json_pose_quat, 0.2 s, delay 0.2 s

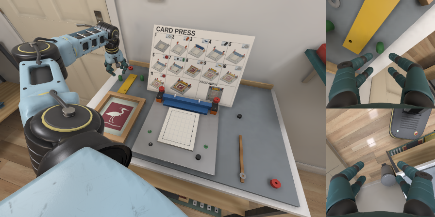R 336 -324 153, 0 0 -100, -13 99 0, 70, tips 19 -43 131, 19 43 131, -19 43 131, -19 -43 131. L 380 710 63, 7 21 -97, -94 34 1, 33, tips 19 25 131, 19 -25 131, -19 -25 131, -19 25 131. Base. Head 47 50. Camera 105 57 534, 44 47 -77, 73 -68 0
{"right": {"position": [0.336, -0.324, 0.153], "rotation": [0.002, 0.064, -0.998, -0.002], "gripper": 0.070, "thumb": [0.019, -0.043, 0.131], "index": [0.019, 0.043, 0.131], "middle": [-0.019, 0.043, 0.131], "ring": [-0.019, -0.043, 0.131]}, "left": {"position": [0.380, 0.710, 0.063], "rotation": [0.091, -0.571, 0.813, 0.068], "gripper": 0.033, "thumb": [0.019, 0.025, 0.131], "index": [0.019, -0.025, 0.131], "middle": [-0.019, -0.025, 0.131], "ring": [-0.019, 0.025, 0.131]}, "base": [0.000, 0.000, 0.000], "head": [0.818, 0.872]}

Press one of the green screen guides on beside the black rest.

{"right": {"position": [0.336, -0.323, 0.153]}, "left": {"position": [0.379, 0.702, 0.044], "rotation": [0.099, -0.571, 0.812, 0.070], "thumb": [0.019, 0.024, 0.131], "index": [0.019, -0.024, 0.131], "middle": [-0.019, -0.024, 0.131], "ring": [-0.019, 0.024, 0.131]}}
